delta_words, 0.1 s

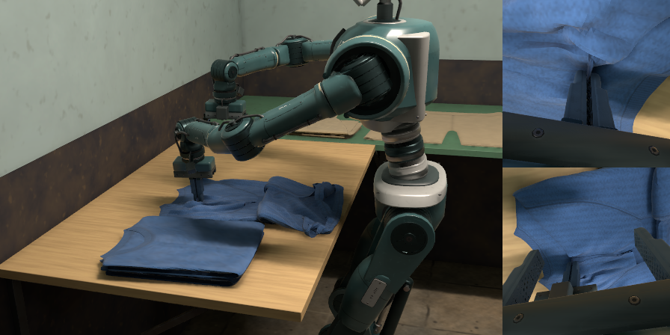R -88 530 1772, -1 100 1, 97 1 -23, 100. L -171 666 1675, 6 99 10, -98 4 22, 2. Base. Camera 1489, -1 33 94, 100 3 0

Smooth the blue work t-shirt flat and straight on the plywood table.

R left 1 down 1 near 2 tipaway 0 L right 4 up 10 near 2 tipaway 2 close 1 B500500500
